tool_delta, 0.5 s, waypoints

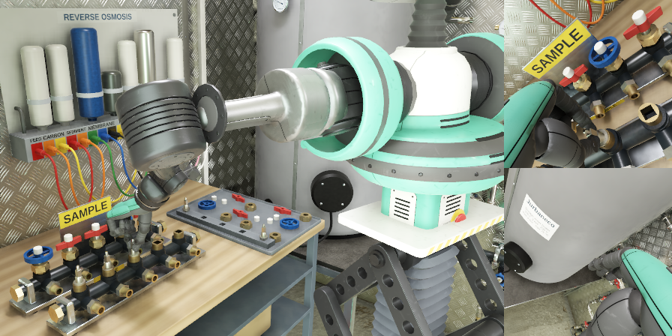R 454 111 1271, 0 100 -1, -13 1 99, 96, tips 15 -12 123, 21 106 124, 4 106 125, -13 107 122, -28 104 102. L -254 492 915, -8 100 -1, 85 6 -53, 0, tips 15 -39 124, 16 -56 125, 7 -45 63, -10 -43 56, -22 -42 51. Base. Camera 597, 0 32 95, 100 -1 0

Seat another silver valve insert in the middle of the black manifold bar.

R505501500500500500500 L500502506497500500500t499501500i499500500m500500500r500500500l501500500 B500500500
